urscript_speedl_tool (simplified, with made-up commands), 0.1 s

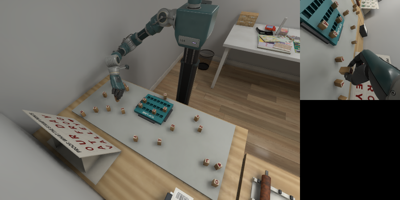R -237 635 610, -36 89 -28, 63 1 -77, 7, tips 15 30 124, 15 60 126, 6 44 67, -10 40 59, -21 39 54. Base. Camera 1572, -3 74 67, 100 4 0

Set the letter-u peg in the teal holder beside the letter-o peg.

speedl(in_tool([0.132, 0.125, -0.075, 0.61, 0.02, 1.23]), a=5)
rq_move(255)
set_thumb([0.000, 0.000, 0.000])
set_index([0.000, 0.000, 0.000])
set_middle([0.000, 0.001, -0.012])
set_ring([-0.004, 0.007, -0.014])
set_little([0.000, 0.000, 0.000])
set_base([0.000, 0.000, 0.00])
